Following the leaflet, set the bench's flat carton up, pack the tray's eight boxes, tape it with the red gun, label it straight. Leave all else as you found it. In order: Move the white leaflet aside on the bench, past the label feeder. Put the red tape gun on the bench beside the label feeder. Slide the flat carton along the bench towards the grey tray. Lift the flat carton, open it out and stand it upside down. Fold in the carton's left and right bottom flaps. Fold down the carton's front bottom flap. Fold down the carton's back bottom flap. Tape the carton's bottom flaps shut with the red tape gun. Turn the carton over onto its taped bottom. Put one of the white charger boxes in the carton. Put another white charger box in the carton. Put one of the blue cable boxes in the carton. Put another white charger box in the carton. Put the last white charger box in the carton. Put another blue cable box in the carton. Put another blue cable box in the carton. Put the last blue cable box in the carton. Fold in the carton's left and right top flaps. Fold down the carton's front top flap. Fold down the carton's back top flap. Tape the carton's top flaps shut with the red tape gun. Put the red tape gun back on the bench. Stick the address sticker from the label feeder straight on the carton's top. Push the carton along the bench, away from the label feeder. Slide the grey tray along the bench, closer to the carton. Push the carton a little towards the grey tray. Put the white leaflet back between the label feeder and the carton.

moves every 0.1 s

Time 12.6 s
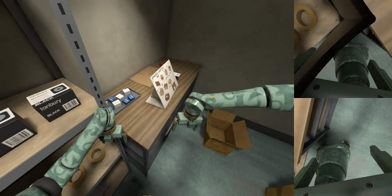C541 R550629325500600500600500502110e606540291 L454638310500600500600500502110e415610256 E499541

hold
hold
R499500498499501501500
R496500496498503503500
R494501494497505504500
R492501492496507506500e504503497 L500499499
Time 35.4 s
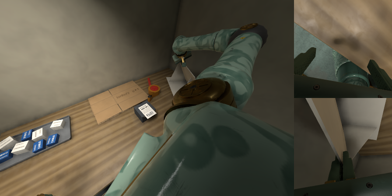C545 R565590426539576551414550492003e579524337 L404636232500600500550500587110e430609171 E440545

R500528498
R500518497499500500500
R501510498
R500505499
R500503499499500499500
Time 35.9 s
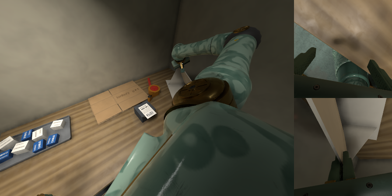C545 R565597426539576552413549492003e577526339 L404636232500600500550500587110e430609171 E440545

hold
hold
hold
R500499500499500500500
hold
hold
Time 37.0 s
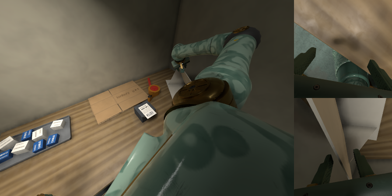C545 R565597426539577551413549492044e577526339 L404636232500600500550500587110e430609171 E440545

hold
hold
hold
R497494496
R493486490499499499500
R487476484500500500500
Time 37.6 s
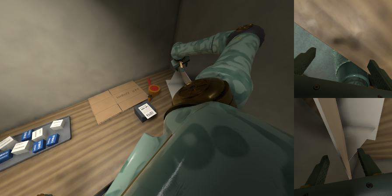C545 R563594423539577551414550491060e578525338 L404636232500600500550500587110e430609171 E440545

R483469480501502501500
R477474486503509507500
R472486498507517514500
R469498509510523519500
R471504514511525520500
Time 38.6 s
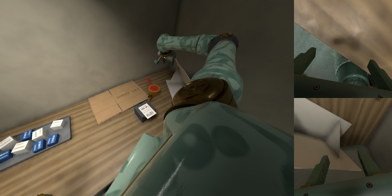C545 R537589427530582548421493560060e569532346 L404636232500600500550500587110e430609171 E440545

R478507512508526520500
R480508511508526520500
R480508511508526520500
R480508511507526520500
R480508511507526520500
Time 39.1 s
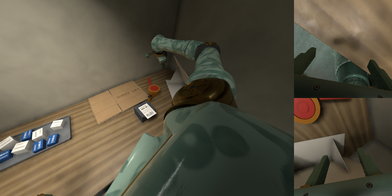C545 R525594434521586546472460587060e560540352 L404636232500600500550500587110e430609171 E440545

R481509510506526520500
R481510510506527520500
R481511510505527520500
R482513509504527520500
R483513509503527520500
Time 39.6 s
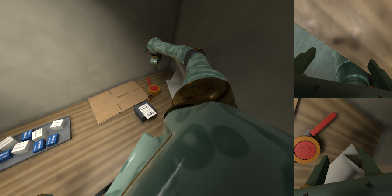C545 R515600439512589545533454583060e551547355 L404636232500600500550500587110e430609171 E440545

R484512508503527520500e485506504
R486512507503527520500
R488511506502527519500
R489511505501527519500
R490510505500528519500
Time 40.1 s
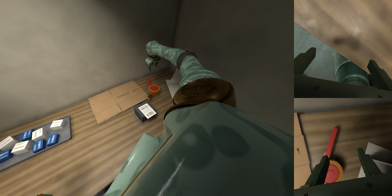C545 R508605443503590543577470556060e543551356 L404635232500600500550500587110e429608171 E440545

R492509504500528519500
R493508503500528518500
R495507502500524515500
R495505502500518512500
R497503501500511507500
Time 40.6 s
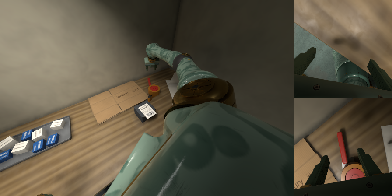C545 R504610445496591542599499512060e539553356 L404635232500600500550500587110e429608171 E440545

R499501500500504503500
hold
hold
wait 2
R501499500
hold
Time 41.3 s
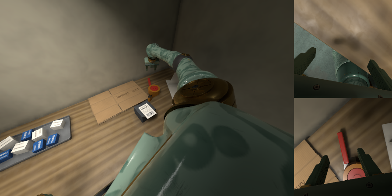C545 R504610445495591542599500511060e539553356 L404636232500600500550500587110e430608171 E440545

hold
R500499499
hold
hold
L499500499
L496499498500501502500
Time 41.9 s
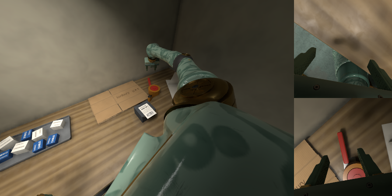C545 R504610444495591542599500511060e540553356 L404635232500600500550500587110e430608171 E440545

L490499495499502505500
L483498491498503509500
L476496488497504512500
L470494486496505515500e496496490
L464491483495506518500e494494488
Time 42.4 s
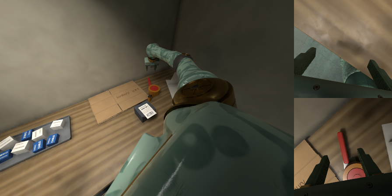C545 R504610444495591542599500511060e540553356 L393634227483598496554513583110e429608168 E440545

L459486481494507522500e495495486
L454479479492508525500e495495485
L452472478490510527500e495494484
L450463478489511529500e495493482
L450454479487513532500
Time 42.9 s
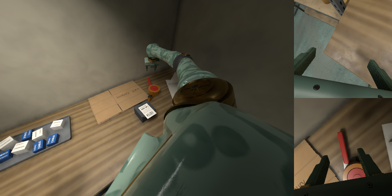C545 R504610444495591542599500511060e540553356 L369622217441580489553549569110e426605160 E440545

L452444481484514535500
L457434484482514536500
L464426489480515538500
L474419496477516539500e495486476
L486416505475517540500e496487479
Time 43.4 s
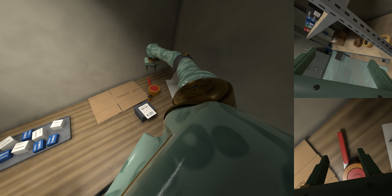C545 R504610444495591542599500511060e540553356 L349592210405530492525589538110e422598149 E440545

L496416516472517540500e494486482
L506422529470517540500e492487487
L515429540469516539500e490488493
L524438548467515539500e489489498
L532449553466514539500e489489500
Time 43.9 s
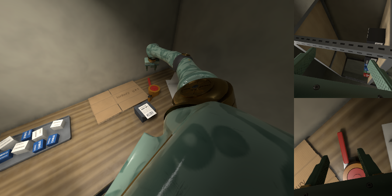C545 R504610444495591542599500511060e540553356 L352548227413460528455588484110e418592144 E440545

L538462555465513540500e488488500
L543475555464512540500e488488500
L545489552464511540500e488488500
L544502549464510541500e489487500
L542516544464509541500e489486500
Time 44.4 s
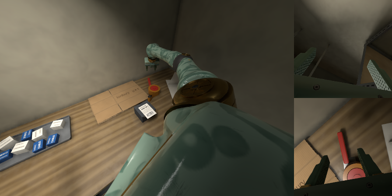C545 R504610444495591542599500511060e540553356 L372537252455445571411524462110e411586145 E440545

L538527538464508539500e489486500
L532536531464507538500e490487500
L526542523465507537500e490486500
L518547514465506536500e491486500
L510550506466506534500e491486500
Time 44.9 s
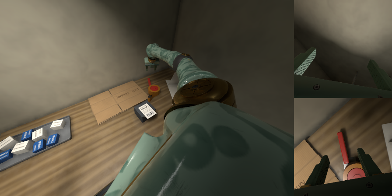C545 R504610444495591542599500511060e540553356 L388555269494484599420442486110e406579146 E440545

L501551498467505532500e492486499
L493548491469504529500e492487499
L486544485470503528500e493488499
L481539481471502526500e494488500
L478534477472501524500e494487500
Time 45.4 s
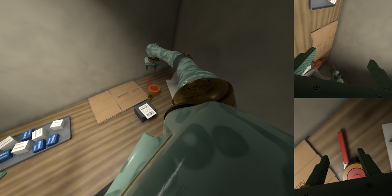C545 R504610444495591542599500511060e540553356 L386580265495538592464413534110e403573145 E440545

L476528475474500521500e495490500
L475522474477500519500e496492500
L476516474479500517500e496491500
L478513475481500515500e497493500
L480509478484499513500e498495500
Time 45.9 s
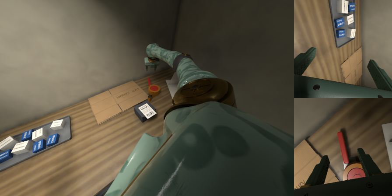C545 R504610444495591542599500511060e540553356 L372593251474570567496430572110e401569145 E440545

L482506481486499511500e498495500
L486503484489499509500e498496500
L489502487491499506500
L493501491494499504500
L496499495
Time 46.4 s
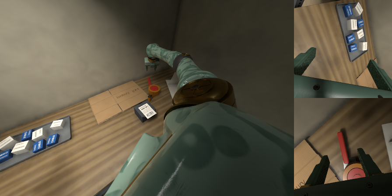C545 R504610444495591542599500511060e540553356 L365595243462576552504445583110e400566145 E440545

L499500498499500501500
hold
hold
hold
R500502500 L501503500
R500509500e498513500 L500510500e500512501
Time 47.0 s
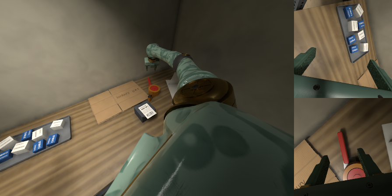C545 R504611445495591542599500511060e539553356 L364596243462577552505446584110e400567145 E440545

R500517500e499524500 L500518500e499521501
R499525500e499529500 L500525500e499526500
R499525501e499527500 L500525500e499525500
R500521500e500524501 L500522500500500500500e498522500
R500518499e501522501 L500518499e497520500
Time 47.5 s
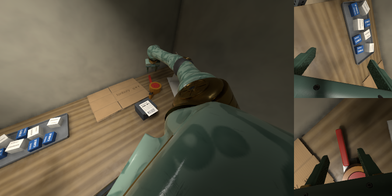C545 R506613444496591542599500511060e541558355 L366598242462577552505446584110e402570143 E440545

R500518499e501521501 L500518499e497520500
R500518500e501521501 L500518500e497521500
R500518500e501522501 L500519500e497521500
R501515500e502521501 L501516499e497520500
R501508500e503517501 L501509499e496515500
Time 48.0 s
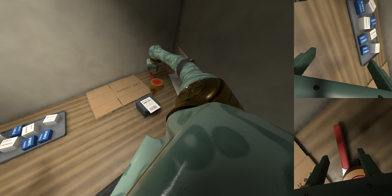C545 R509612442495591542599500511060e545559354 L369597240462577551505446584110e403570142 E440545

Re502509500
hold
hold
L501500500
hold
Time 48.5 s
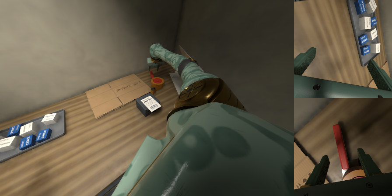C545 R510610441495591542599500511060e546558354 L370595239462577552505446584110e403568141 E440545

R499506499
R498517499500499500500
R497528500
R497534500500498500500
R497534500
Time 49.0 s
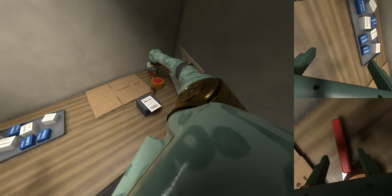C545 R509620441495591542599500512060e543562353 L370595239462577552505446584110e403568141 E440545

R499530500
R500523500
R501517500
R500510499
R500504499
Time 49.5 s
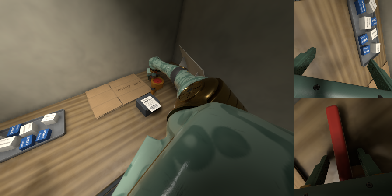C545 R508632441495591542599500513060e538567352 L370595239462577551505446584110e403568141 E440545

hold
hold
hold
R500499500500500500460
R500499500500500500460
R500500500500500500460
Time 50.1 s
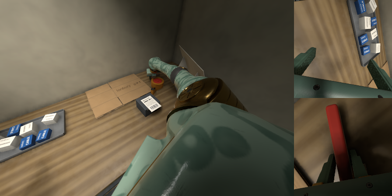C545 R508632441495591542599500513022e538567352 L370595239462577552505446584110e403568141 E440545

R500500500500500500478
hold
hold
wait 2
R501497500
R501491500
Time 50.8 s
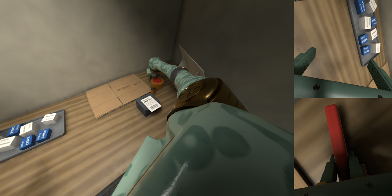C545 R508632441494591542599500513022e539567352 L370595239462577551505446584110e403568141 E440545

R500478499
R500462498
R498450494499497500500
R495444488499493500500
R488453477499485499500
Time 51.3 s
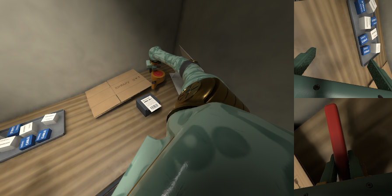C545 R507613439493590543599500517022e548559353 L370595239462577551505446584110e403568141 E440545

R479471464498475499500
R473487454498468499500
R471494450498466500500
R472495449497466499500
R473495448497466499500
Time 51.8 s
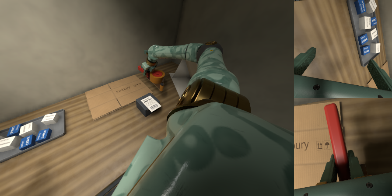C545 R493605415471590532572499569022e562540350 L370595239462577551505446584110e403568141 E440545

R474495448498466499500 L500500499
R475494449498466499500
R475494449498466499500
R475494449499467499500
R475495449499467499500
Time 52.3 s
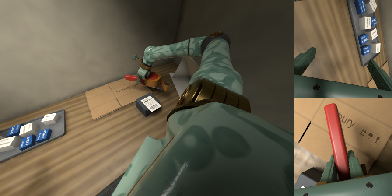C545 R479603388458590509520500598022e563532349 L370595239462577551505446584110e403568141 E440545

R475495449499466499500
R476494449499466500500
R477494449500466500500
R477495450500467499500
R477495451500467499500e478545505
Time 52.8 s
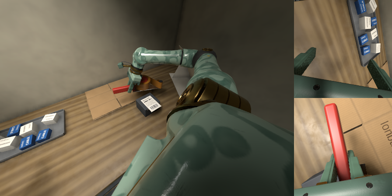C545 R467601361461590483459500591022e559546351 L370595239462577551505446584110e403568141 E440545

R477495451500467499500
R478494450500467499500
R478495451500468499500
R478495452500468500500
R479495452500467500500
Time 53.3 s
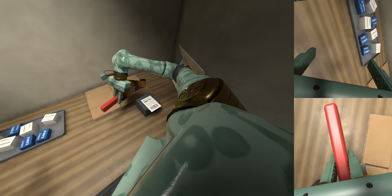C545 R456599338476590465418500557022e541564353 L370595239462577551505446584110e403568141 E440545

R479495452500467500500
R479495452500468500500
R479495453501468500500
R482495459501471500500
R486495468501478500500
